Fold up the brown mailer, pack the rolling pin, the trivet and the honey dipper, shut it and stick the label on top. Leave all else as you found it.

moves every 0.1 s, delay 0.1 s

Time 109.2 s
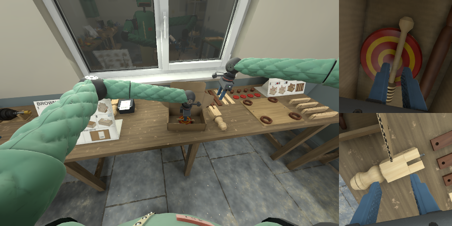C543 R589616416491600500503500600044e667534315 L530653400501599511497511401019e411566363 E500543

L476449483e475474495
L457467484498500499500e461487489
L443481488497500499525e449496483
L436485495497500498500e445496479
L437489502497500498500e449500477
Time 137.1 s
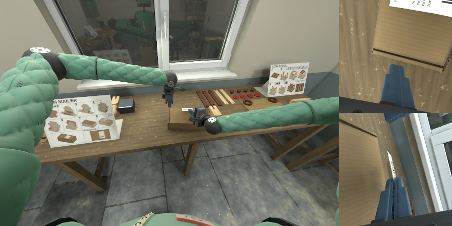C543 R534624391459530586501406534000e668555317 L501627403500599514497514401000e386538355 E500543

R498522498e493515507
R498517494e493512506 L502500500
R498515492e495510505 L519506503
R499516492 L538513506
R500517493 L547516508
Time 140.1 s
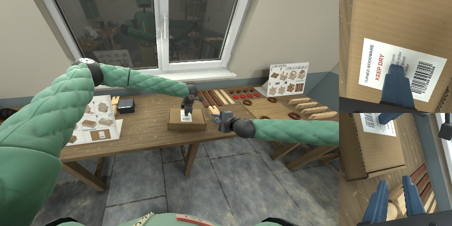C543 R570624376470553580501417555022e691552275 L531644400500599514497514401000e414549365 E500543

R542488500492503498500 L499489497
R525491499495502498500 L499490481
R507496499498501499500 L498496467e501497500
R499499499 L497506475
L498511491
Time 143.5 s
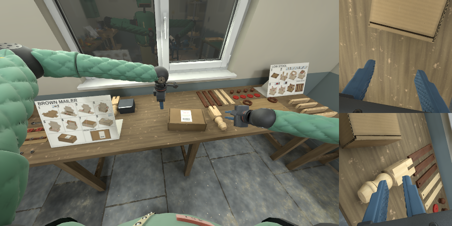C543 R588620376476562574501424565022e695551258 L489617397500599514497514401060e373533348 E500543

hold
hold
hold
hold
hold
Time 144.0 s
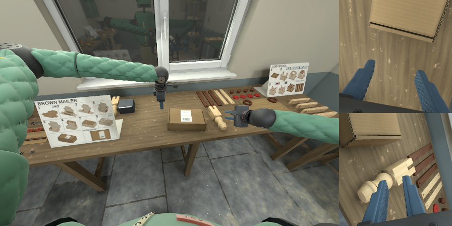C543 R588620376476562574501424565022e695551258 L489617397500599514497514401060e373533348 E500543

hold
hold
hold
hold
hold
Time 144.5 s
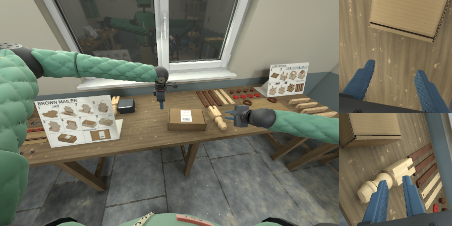C543 R588620376476562574501424565022e695551258 L489617397500599514497514401060e373533348 E500543

done
